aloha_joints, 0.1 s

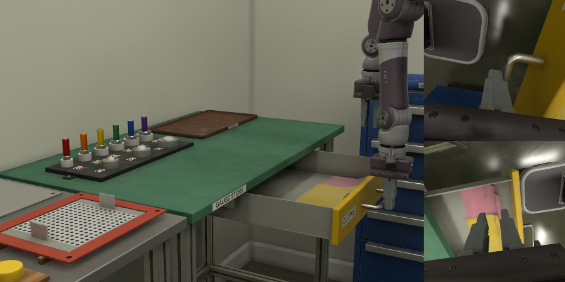R joints 2 50 20 102 1 8 -93, 417 -203 919, 1 0 -100, -100 -1 -1, 22. L joints -35 67 41 78 -1 -6 -54, 294 25 764, -1 1 -100, 100 2 -1, 0. Torso joints 859. Base. Camera -35 1430 1262, 50 -83 -23, -86 -52 -1
[-0.606, 1.177, 0.716, 1.368, -0.009, -0.104, -0.939, 0.00, 0.037, 0.878, 0.344, 1.778, 0.012, 0.134, -1.626, 0.24, 0.859, 0.000, 0.000, 0.000]

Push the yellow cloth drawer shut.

[-0.573, 1.192, 0.686, 1.336, 0.021, -0.065, -1.004, 0.00, 0.036, 0.881, 0.342, 1.774, 0.011, 0.139, -1.624, 0.24, 0.859, 0.000, 0.000, 0.000]
